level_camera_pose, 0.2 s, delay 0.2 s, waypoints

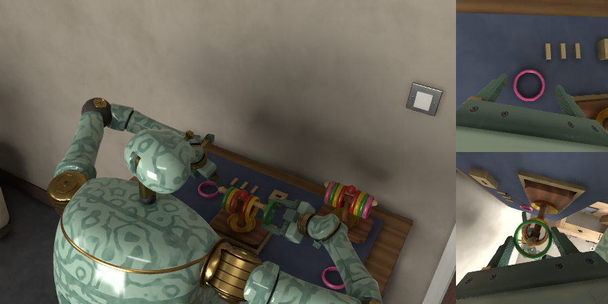R 167 1100 1131, -67 36 65, -45 50 -74, 75. L -23 1169 1363, 31 90 30, 71 0 -71, 96. Base. Camera 2085, 2 61 79, 100 -3 0
R542775533433536565455550426075 L494792591531590530571500429096 B500500500

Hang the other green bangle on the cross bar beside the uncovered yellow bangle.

R533778538432536564456550425070
